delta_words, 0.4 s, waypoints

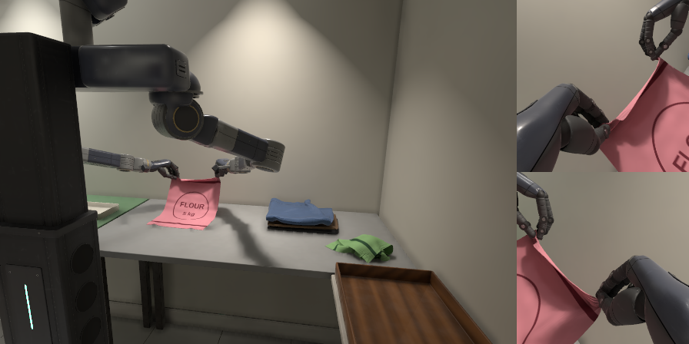R -186 306 1330, -32 79 52, -41 -62 67, 0, tips 15 54 118, 18 59 125, 4 57 124, -13 53 121, -28 55 109. L -396 321 1351, 46 79 41, -59 62 -53, 0, tips 15 -48 121, 16 -61 126, 4 -57 125, -12 -52 122, -28 -54 109. Base. Camera 1259, 0 21 98, 100 -2 0

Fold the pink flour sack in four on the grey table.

R left 1 down 1 near 5 cw 1t505517489i502480491m501492496r500500500l500500500 L down 1 near 3 tipaway 0t505475485i503524490m501510495r500500500l500500500 B500500500
